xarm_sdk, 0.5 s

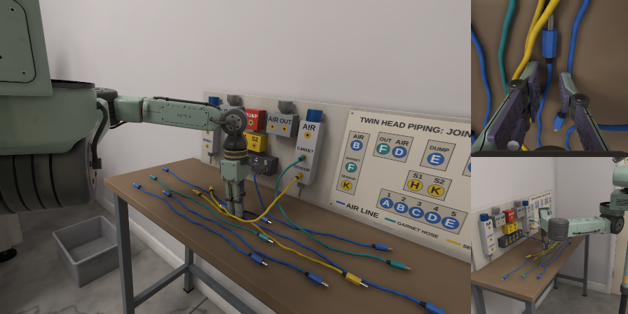R 637 -16 24, 2 -13 -99, 99 14 0, 23. Base. Camera 166 -353 353, 76 58 -29, 63 -77 8
arm.set_servo_cartesian([636.8, -15.5, 23.6, -179.9, 7.7, 98.2])
arm.set_gripper_position(160)
base.move(0.0, 0.0, 0.0)

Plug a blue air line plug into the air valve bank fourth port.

arm.set_servo_cartesian([633.5, 3.6, 20.2, -180.0, 3.3, 96.9])
arm.set_gripper_position(161)
